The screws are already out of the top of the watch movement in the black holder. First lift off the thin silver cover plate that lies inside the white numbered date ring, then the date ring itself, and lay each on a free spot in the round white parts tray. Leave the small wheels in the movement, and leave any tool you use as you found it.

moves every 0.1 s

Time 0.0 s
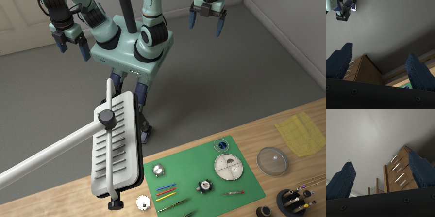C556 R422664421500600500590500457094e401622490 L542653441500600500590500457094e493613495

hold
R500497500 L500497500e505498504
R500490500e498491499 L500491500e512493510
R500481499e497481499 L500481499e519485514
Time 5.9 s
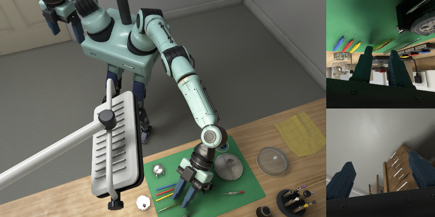C556 R422644421500600500590500457094e396597490 L515702297457563436569477432030e514657405

L500504500
L500504500
L500504500
L500504500
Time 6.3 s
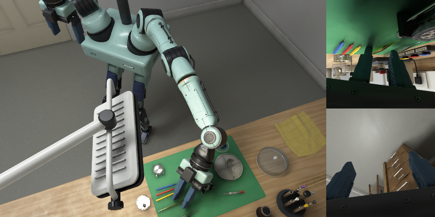C556 R422644421500600500590500457094e396597490 L515703297457563435569477432030e514657405

L500505500
L500507500
L500500500
hold
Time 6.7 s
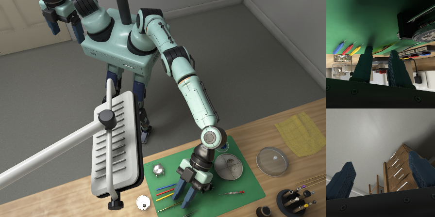C556 R422643421500600500590500457094e396597490 L515703297457562435569477432030e514657405

hold
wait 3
L499500499
hold
hold
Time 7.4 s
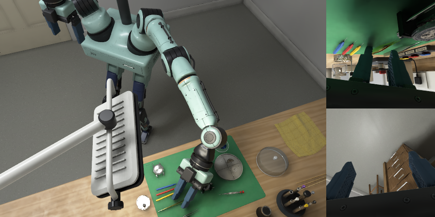C556 R422643421500600500590500457094e396597490 L515703297457563436569478431030e514657405

hold
hold
L500500500500500500490
hold
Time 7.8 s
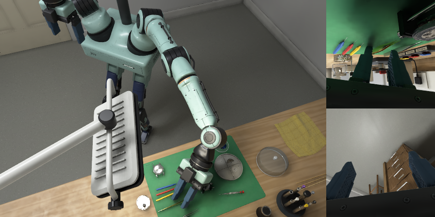C556 R422644421500600500590500457094e396597490 L515703297457563436569478431020e514657405

hold
hold
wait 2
L500500500500500500493
L500501500
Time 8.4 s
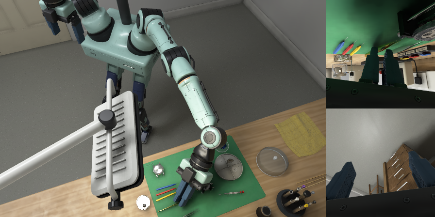C556 R422644421500600500590500457094e396597490 L515703297457563436569477431013e514657405

hold
hold
L500501500500500500496
hold
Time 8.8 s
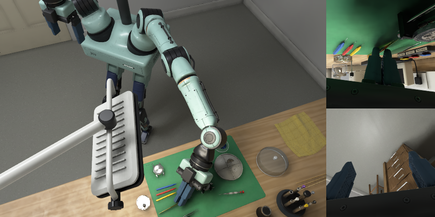C556 R422644421500600500590500457094e396597490 L515703297457563436569477431007e514657405

L500501500500500500493
hold
hold
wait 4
L500497500
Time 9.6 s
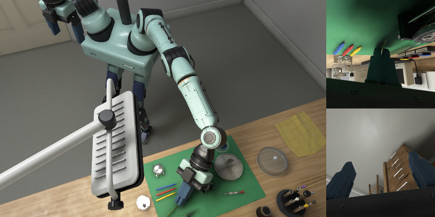C556 R422644421500600500590500457094e396597490 L515704297457563436569477431002e514658405

L500494500
L502488502500499500500
L504484506501498501500
L508483515502496502500
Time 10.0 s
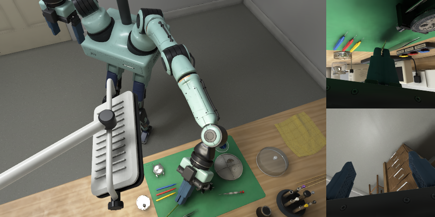C556 R422644421500600500590500457094e396597490 L515701298457563435570478432002e514654405

L513486525504495504500
L518491535505493505500
L522496543507491506500
L525499548508489506500
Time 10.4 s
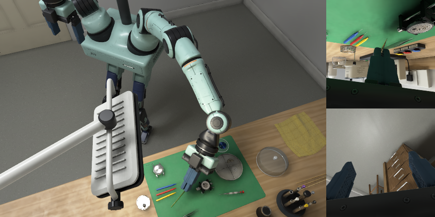C556 R422644421500600500590500457094e396597490 L521697308459564435576485437002e516638412

L525501550508489507500
L524502546507490506500
L520504541506492506500
L516507531505494504500
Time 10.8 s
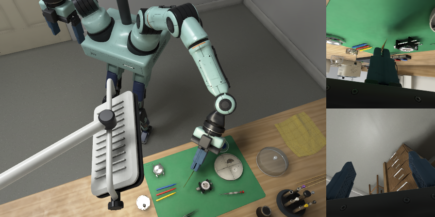C556 R422644421500600500590500457094e396597490 L529697324462566435584496446002e519626421

L511510522504495503500
L506513512
L503513505
L501511501
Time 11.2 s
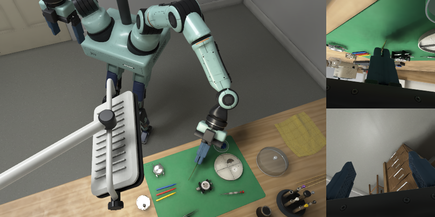C556 R422644421500600500590500457094e396597490 L532701330463568436586500450002e520624423

L500508499
hold
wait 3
L500501500
hold
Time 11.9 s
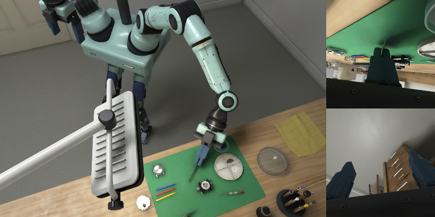C556 R422644421500600500590500457094e396597490 L532703329463568436586500450002e520625422

L500502500
L500502500
L500503501
hold
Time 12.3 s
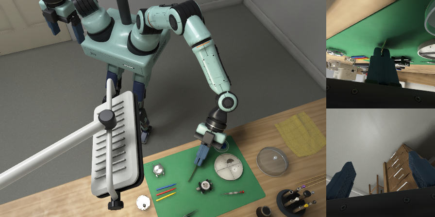C556 R422644421500600500590500457094e396597490 L532704330463568436586500450002e521625422

L500502500
L500503500
L500500500
hold
hold
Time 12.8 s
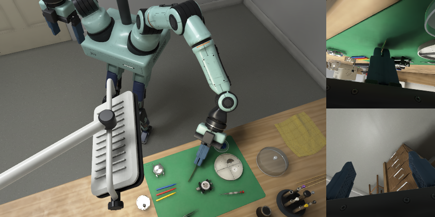C556 R422644421500600500590500457094e396597490 L532704330463568436586500450002e521625422

hold
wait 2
L500500500500500500509
hold
hold
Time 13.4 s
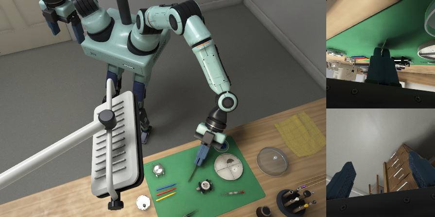C556 R422644421500600500590500457094e396597490 L532704330463568436586500450002e521625422

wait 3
L500500500500500500510
L500500500500500500508
hold
hold
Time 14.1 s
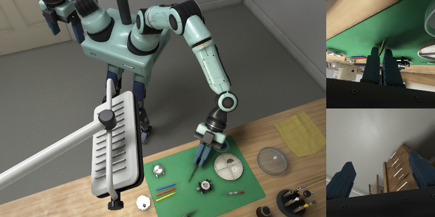C556 R422644421500600500590500457094e396597490 L532704330463568436586500450010e521625422

L500500500500500500506
hold
hold
hold
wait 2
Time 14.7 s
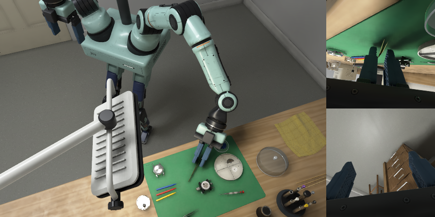C556 R422644421500600500590500457094e396597490 L532704330463568436586500450016e521625422

L500498499500500500510
L499496498501500500500
L496494493504500498500
L492494487508500496500
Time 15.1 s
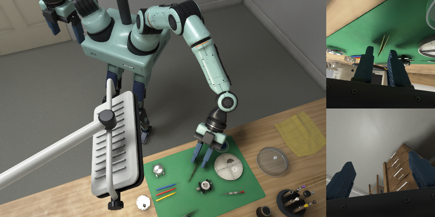C556 R422643421500600500590500457094e396597490 L531702328464569438586500450026e520625422

L487497478513500493500
L485500473516500491500
L485503472516500491500
L488505476514500492500
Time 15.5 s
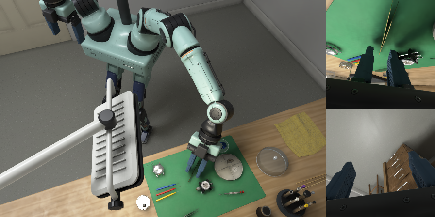C556 R422644421500600500590500457094e396597490 L527702320471582451586501449026e513632414

L492506484509500494500
L495506492505500497500
hold
hold
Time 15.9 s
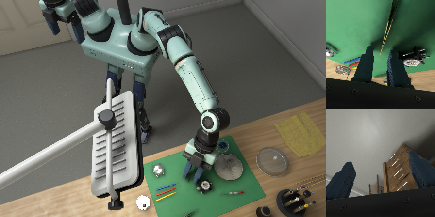C556 R422643421500600500590500457094e396597490 L525704317474586457586501449026e510639409

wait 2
L500502499
L500503499
L500504500
L500504500
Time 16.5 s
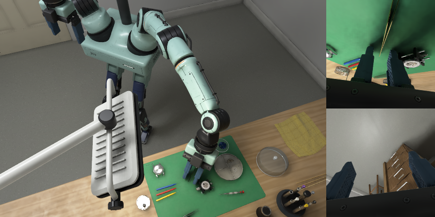C556 R422644421500600500590500457094e396597490 L525705317474586457586501450026e510640409

L500505500
L500505500
L500500500
hold
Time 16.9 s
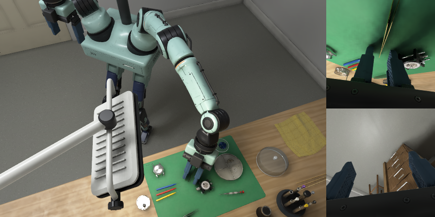C556 R422643421500600500590500457094e396597490 L525705317474586456586500450026e510640409

hold
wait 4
L500499500
hold
hold
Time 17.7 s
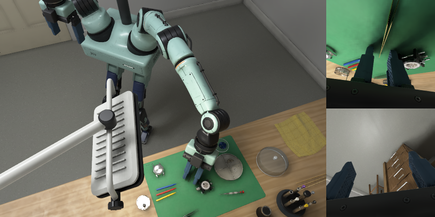C556 R422644421500600500590500457094e396597490 L525705317474586457586501449026e510640409

hold
L499500500500500500497
L498500500
hold
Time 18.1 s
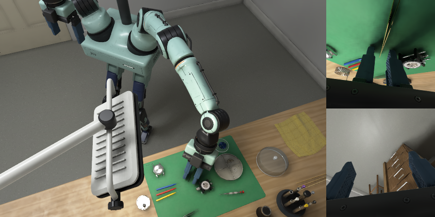C556 R422644421500600500590500457094e396597490 L524705317474586457586501449023e510639409

L499500500500500500497
hold
L500500500500500500497
hold
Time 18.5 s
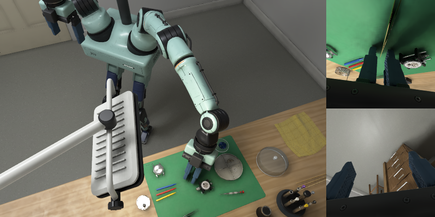C556 R422644421500600500590500457094e396597490 L524705317474586457586501449017e510639409

L500500500500500500497
hold
L500500500500500500497
hold
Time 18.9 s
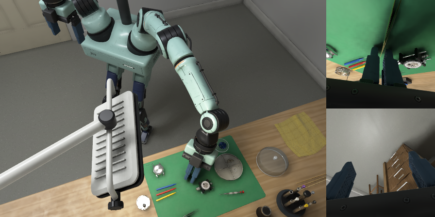C556 R422644421500600500590500457094e396597490 L524705317474586457586501449011e510639409

L500500500500500500497
hold
L500500500500500500497
hold
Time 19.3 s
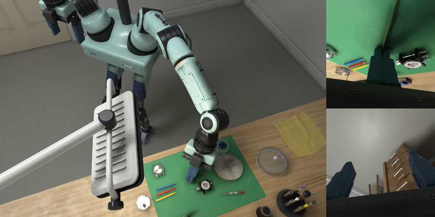C556 R422644421500600500590500457094e396597490 L524705317474586457586501449001e510639409

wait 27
L500500500500500500512
hold
hold
hold
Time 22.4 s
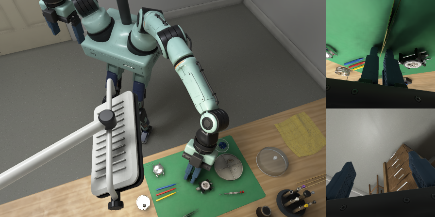C556 R422644421500600500590500457094e396597490 L524705317474586457586501449013e510639409

hold
L500500499
hold
hold
hold
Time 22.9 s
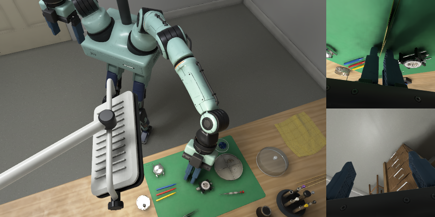C556 R422644421500600500590500457094e396597490 L524705317474586457586501449013e510640409

L500500500500500500487
hold
hold
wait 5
L500500500500500500507
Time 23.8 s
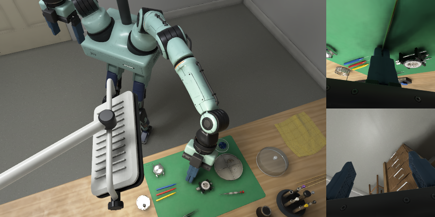C556 R422644421500600500590500457094e396597490 L524705317474586457586501449001e510640409

hold
hold
hold
hold
L500500500500500500508
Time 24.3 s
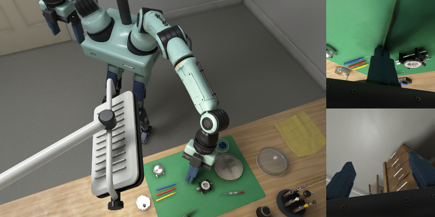C556 R422644421500600500590500457094e396597490 L524705317474586457586501449001e510640409

hold
hold
L500500500500500500509
hold
